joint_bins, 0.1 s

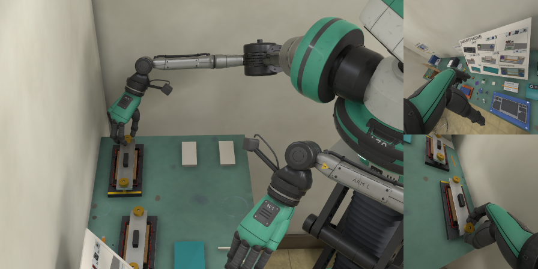R joints -31 48 51 74 86 -65 -58, 255 -679 54, 0 -1 -100, 100 8 0, 26, tips 15 27 124, 24 68 125, 6 68 125, -10 40 63, -21 39 56. L joints 103 21 -90 101 64 -86 81, 490 -36 314, 0 0 -100, -100 0 0, 96, tips 15 12 123, 21 -106 124, 4 -106 125, -13 -107 122, -28 -104 102. Torso joints 318. Base. Camera 1017 325 1183, -54 -51 -67, -68 73 1

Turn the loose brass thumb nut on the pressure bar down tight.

140 138 117 110 135 113 100 58 128 128 128 128 128 128 128 128 128 128 128 128 128 128 128 128 128 128 129 128 128 128 255 128 128 128 128 128 128 128 128 128 128 128 128 128 128 128 128 128 128 128
